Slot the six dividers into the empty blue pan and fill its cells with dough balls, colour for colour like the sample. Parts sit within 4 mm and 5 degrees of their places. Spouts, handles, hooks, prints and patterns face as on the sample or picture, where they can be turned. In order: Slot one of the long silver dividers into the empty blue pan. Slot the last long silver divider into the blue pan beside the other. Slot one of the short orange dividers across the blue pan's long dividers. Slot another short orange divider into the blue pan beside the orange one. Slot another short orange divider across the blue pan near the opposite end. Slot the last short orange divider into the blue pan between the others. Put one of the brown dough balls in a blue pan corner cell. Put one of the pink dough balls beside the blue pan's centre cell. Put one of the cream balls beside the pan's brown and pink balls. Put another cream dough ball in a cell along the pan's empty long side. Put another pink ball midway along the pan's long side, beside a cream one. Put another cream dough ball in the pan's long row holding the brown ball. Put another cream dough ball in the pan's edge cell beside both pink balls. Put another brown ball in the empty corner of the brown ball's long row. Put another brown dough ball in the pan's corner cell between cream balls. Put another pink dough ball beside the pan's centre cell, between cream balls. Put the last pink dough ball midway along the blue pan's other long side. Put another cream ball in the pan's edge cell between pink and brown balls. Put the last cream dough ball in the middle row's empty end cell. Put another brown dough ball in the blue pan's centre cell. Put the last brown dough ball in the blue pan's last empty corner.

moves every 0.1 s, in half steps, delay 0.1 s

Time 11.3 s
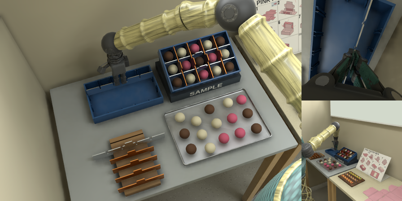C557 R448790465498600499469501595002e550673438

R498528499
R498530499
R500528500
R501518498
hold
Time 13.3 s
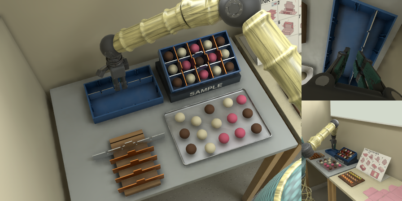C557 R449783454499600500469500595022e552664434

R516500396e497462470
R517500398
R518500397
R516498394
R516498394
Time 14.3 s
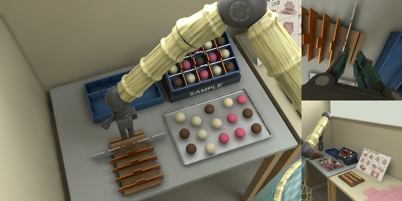C557 R458783398499600500469500595022e546643410

R503514482
hold
hold
hold
hold
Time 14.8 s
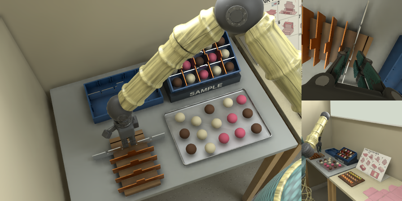C557 R459786392499600500469500595022e543643407

hold
hold
R498500499
hold
hold
R500498500
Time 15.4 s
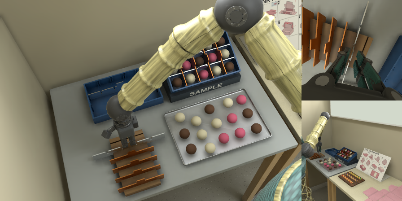C557 R459786392499600499469500595022e543643407

hold
R500502500
R500512500
R500522500498500499500
R500534500
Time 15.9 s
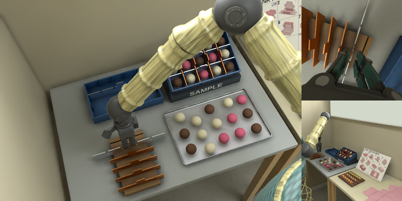C557 R459788392500600499469501595022e542644408

R502540501
R501536498
R501526498
hold
R500502500
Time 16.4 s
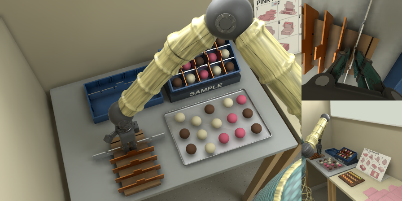C557 R459796392500600499469501595022e538649408

R500500500
R500500500500500500478
R500500500
hold
hold
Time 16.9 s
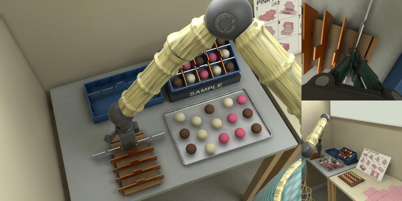C557 R459796392500600499469501595002e538649408

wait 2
R500494500
R501484498
R501466498
R500446500
R500430508e537468509
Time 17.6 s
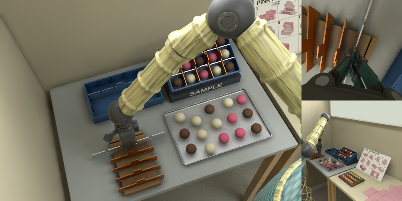C557 R459793392500600499469501595002e540647408

R497420522e545470518
R494430546499500502500e544480526
R490454572e538500539
R488478593
R485494600499500502500
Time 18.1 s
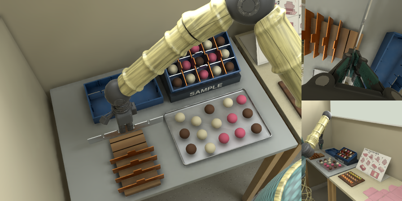C557 R458774405499600498469501595002e552642416

R485498602
R487498603
R487500601501500503500
R485500602e513540544
R487504596
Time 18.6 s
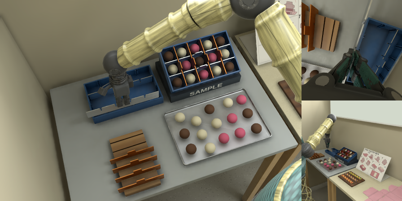C557 R454774431497600498469501595002e556650426

R489512582499500502500
R492518558
R495522528
R498516508
R500506500
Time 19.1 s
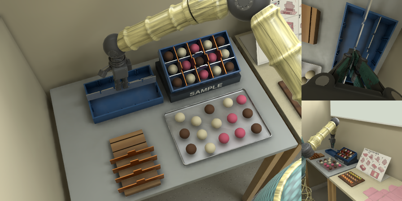C557 R451778450496600497469502595002e556660435

hold
hold
hold
R498520499
R498538499
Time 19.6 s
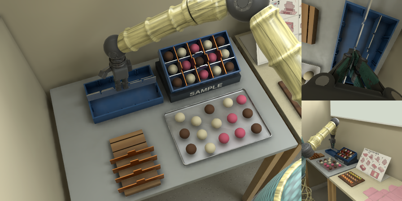C557 R452779451496600498469501595002e556660435

R498536499
R500522500
R501514498
R501512498
R504508501
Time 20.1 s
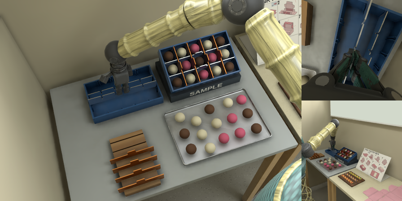C557 R451787451496600498469501595002e553664435

R508504502
R506502502501500498500
R501504498501500496500
R497510497504500495500
R496514499
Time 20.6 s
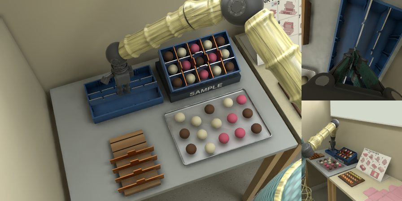C557 R452789451498600498469501595002e552665434

R498520499501500498500
R498528499e491522508
R498534499
R500530500
R500518500
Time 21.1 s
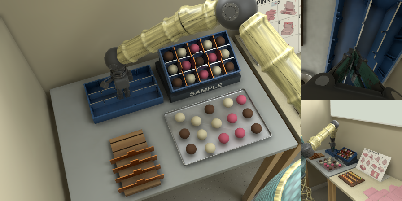C557 R452795451500600499469501595002e550669435

hold
hold
R500504500500500500516
hold
R498502499
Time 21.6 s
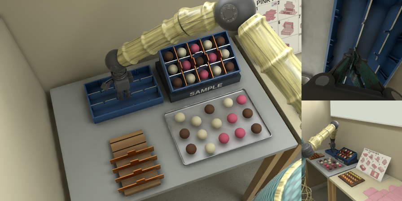C557 R452797451500600499469501595006e549670435

hold
R501490498
R500480500
R500462500
R501444498
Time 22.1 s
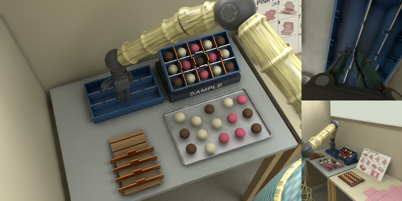C557 R451795451499600499469501595022e550668435

R503440484
R506450460
R511468432e509458478
R515486406e503458471
R516494394
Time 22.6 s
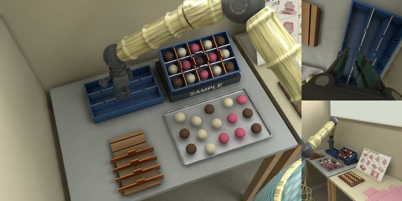C557 R453783442499600499469501595022e553658431

R516496390
R516500388
R518500390
R518500390e485468453
R518500388e483472453
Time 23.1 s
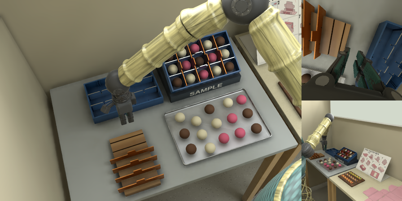C557 R458782409499600499469500595022e548644415

R516502396
R515506406
R512512428
R507516456
R502514480
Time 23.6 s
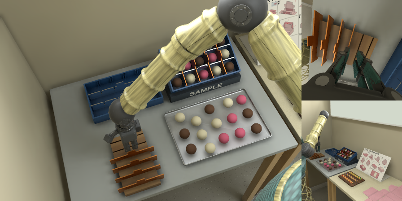C557 R462784386499600500469500595022e544639404

R500506494
hold
hold
hold
R500512500
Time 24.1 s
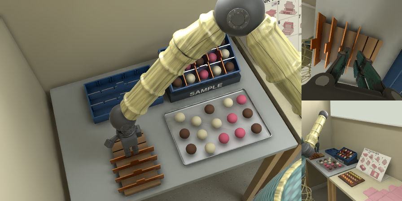C557 R462785383500600499469501595022e542640402

R500526500
R500536500
R500540500
R500536500
R500526500
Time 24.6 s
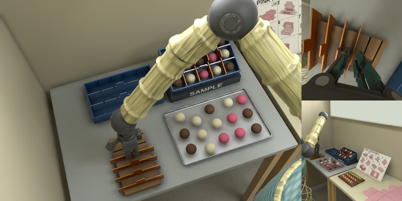C557 R462793383500600499469501595022e538644402

R501514498
hold
hold
R500500500500500500478
hold
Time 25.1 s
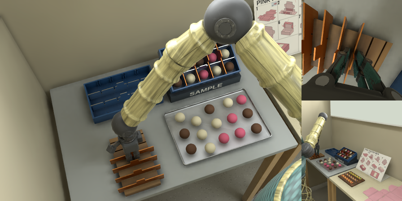C557 R462796383500600499469501595022e536646402

hold
hold
R500498500
R500488500
R500474500e515488505
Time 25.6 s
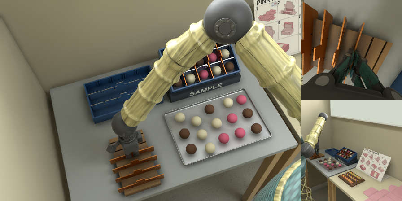C557 R462796383500600499469501595002e537645402

R503454499500506500500e525476501
R501438503500516500500e532462493
R502426513500526500500e538456491
R502426528500532500500e542456494
R504444547500536500500e535468501
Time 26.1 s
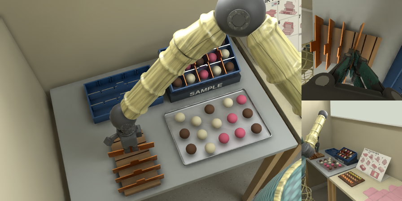C557 R463781385499600499483501599002e546635400

R506464563502538501500e529480507
R506484567502536501500e520490510
R506494567502536501500e512494508
R506498567501536503500e508498507
R506500567501536503500
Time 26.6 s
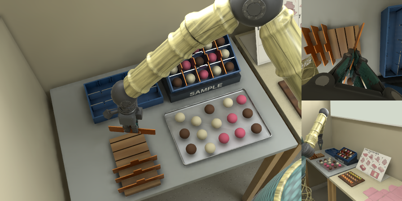C557 R464774402498600500519500598002e552632403

R507500565500536500500
R507500563502536501500
R506500563502536501500
R506498563502536501500
R507498563502536501500
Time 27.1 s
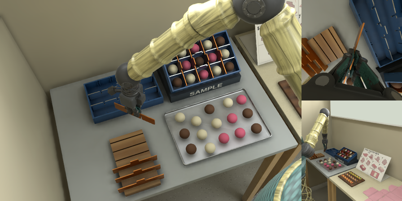C557 R466774419498600501548500587002e552632405

R507500563501536503500
R507500565501536503500
R506498567502536501500
R508498569502536501500
R507498571502536501500
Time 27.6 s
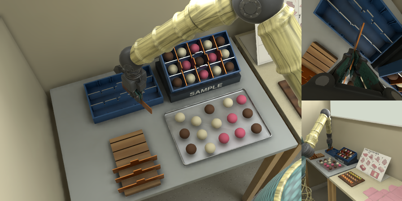C557 R468774437497600503576500565002e552634407

R508498576502536501500e500516521
R508500580502536501500e500520525
R507508578501530503500e495522524
R508514569501524503500e493524523
R505520544502514501500
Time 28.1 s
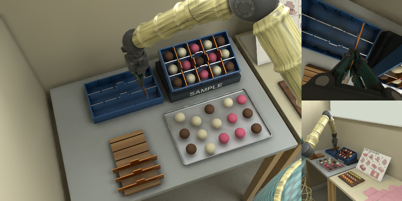C557 R470775458498600504593501537002e552639412

R502520520
R500512506
R500502500500500500500
hold
hold
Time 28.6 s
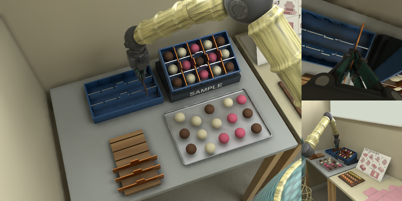C557 R471779465498600505595501531002e551643415

R503522499
R503540499502500501500
R502538501
R500522500
R501516498
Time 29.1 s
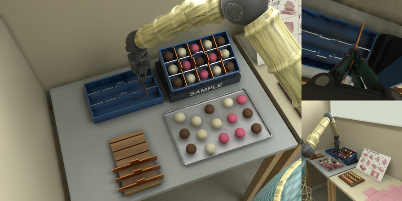C557 R471786465498600505595501531002e548646416

R501512498
R501508496
R502504492
R502502494496500499500
R500504500492500498500
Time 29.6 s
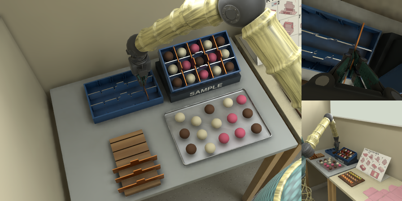C557 R471788464497600506595501531002e547647416

R499510502490500497500
R499516502492500498500
R499522502
R499528502
R500532500
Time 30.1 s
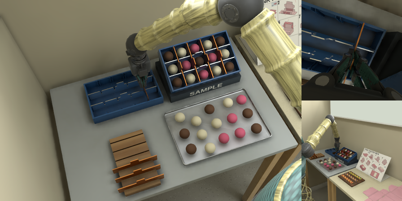C557 R471793465499600500595501531002e547653421

R500532500
R500518500
hold
hold
R500504500501500498516
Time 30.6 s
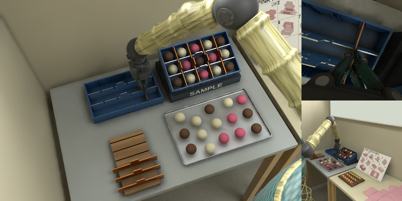C557 R471797465499600500595501531002e546655422

hold
R501500498
R501496498
hold
R500488500
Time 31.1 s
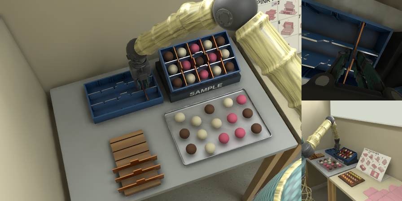C557 R471798465500600500595500531022e545655422

R500476500
R501454498e521476498
R499440496499498502500e526468496
R499444483500490500500e521464488
R497458463500480500500e516466484
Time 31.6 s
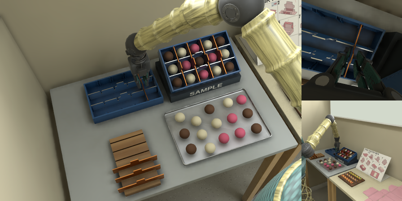C557 R471787464499600500595501532022e550648420

R495476442500472500500
R496486427500466500500
R495494423500464500500
R496498427498464499500
R495500429498464499500
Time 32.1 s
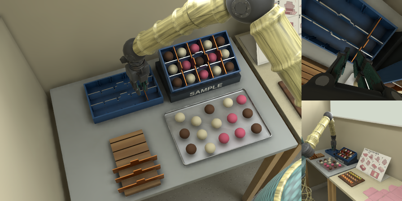C557 R470782446499600500581501559022e551641414

R496500434500464500500
R496500434500464500500
R495500436500464500500
R496500438500464500500
R496500438498466499500e501496496
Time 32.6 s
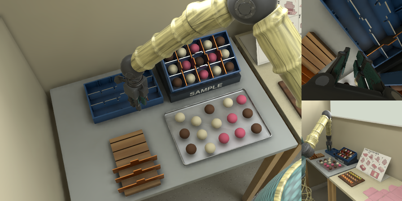C557 R469782430499600500558500581022e551638410

R496500438498466499500e501498498
R497500436500464500500e498496493
R497498436500464500500
R497500436500464500500
R495500436500464500500
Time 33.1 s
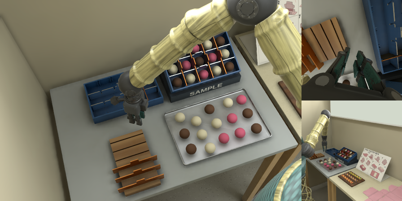C557 R468782411499600500524500597022e550636407

R496500434500464500500
R496500432498466499500
R496500427498466499500
R494500425500464500500
R495500423500464500500
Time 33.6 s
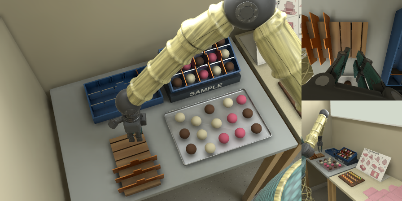C557 R466782392500600500490500600022e546635401

R495504423500470500500e483504482
R496510427500476500500
R497516451
R498516474497496501500
R501508490
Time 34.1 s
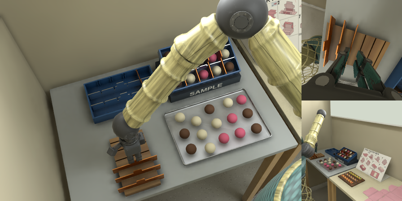C557 R465784375500600500469500595022e542636396

R503502499
hold
hold
R498512499501502498500
R500524500
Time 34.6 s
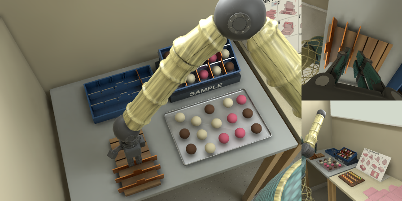C557 R465786373499600499469500595022e540637396

R500536500
R500540500
R500536500
R500526500
hold
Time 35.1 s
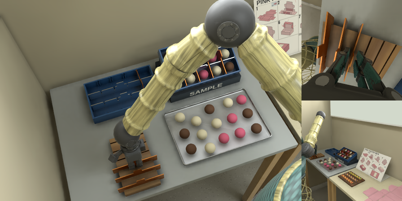C557 R465795373500600499469501595022e536642395

R500502500
R500500500
R500500500500500500478
R500500500
hold
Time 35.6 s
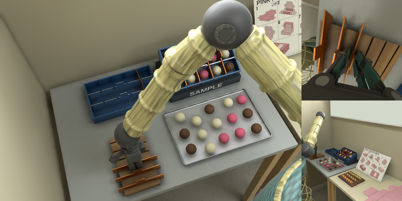C557 R465796373500600499469501595022e535643395

hold
R500494500
R500484500
R501464498500504500500
R501444498500510500500
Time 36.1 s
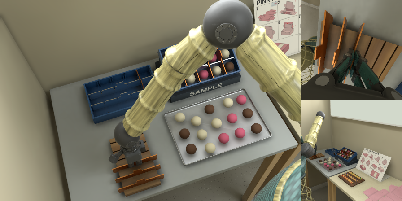C557 R465795373500600499469501595002e535642395

R500430508500520500500
R497422522500530500500e544458501
R496432541501534503500e542464507
R494454561501536503500e532478510
R492478571500536500500
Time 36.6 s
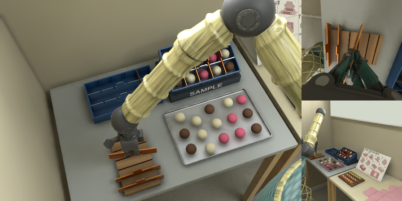C557 R465777378499600500490500600002e546631395

R491490575500536500500
R492498571502536501500
R493500569502538501500
R494500567501536503500
R493500569501536503500
